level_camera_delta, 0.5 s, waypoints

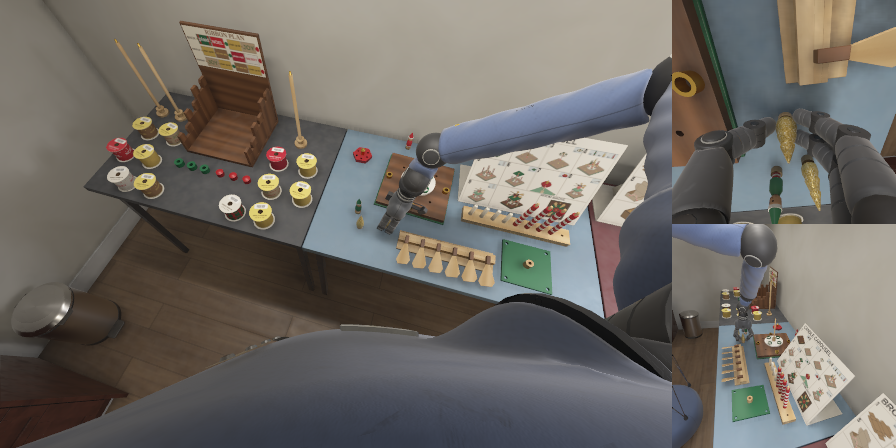R 185 898 505, -14 99 4, -45 -3 -89, 21, tips 0 -22 177, 15 21 179, -15 22 178. Base. Camera 931, 0 88 48, 100 0 0

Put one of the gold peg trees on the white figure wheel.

R500500500500500500482t500511496i500490497m500492498 B500500500
